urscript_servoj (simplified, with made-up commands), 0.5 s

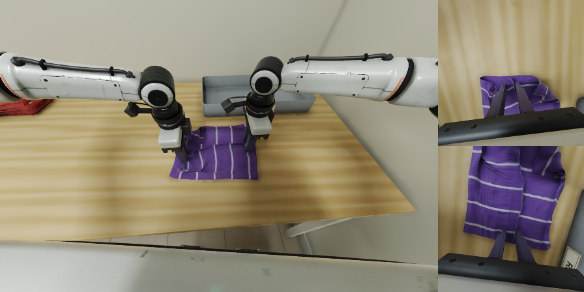R joints 95 25 -102 96 91 -79 -27, 473 -81 16, 6 1 -100, 99 13 6, 25. L joints 100 37 -107 113 90 -77 -8, 420 138 16, 6 1 -100, 99 12 6, 26. Torso joints 275. Base. Head 3 53. Camera 144 4 436, 61 3 -80, 5 -100 0
right: servoj([1.6655, 0.4334, -1.7737, 1.6694, 1.5895, -1.3769, -0.4673])
right: rq_move(206)
left: servoj([1.7439, 0.6472, -1.8602, 1.9665, 1.5696, -1.3388, -0.1391])
left: rq_move(203)
set_torso([0.275])
set_base([0.000, 0.000, 0.0000])
set_head([0.0517, 0.9205])

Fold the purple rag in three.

right: servoj([1.6681, 0.4606, -1.7768, 1.7350, 1.5599, -1.3587, -0.4242])
right: rq_move(241)
left: servoj([1.7474, 0.6591, -1.8648, 2.0214, 1.5376, -1.3324, -0.0903])
left: rq_move(242)
set_base([0.000, 0.000, 0.0002])
set_head([0.0529, 0.9186])
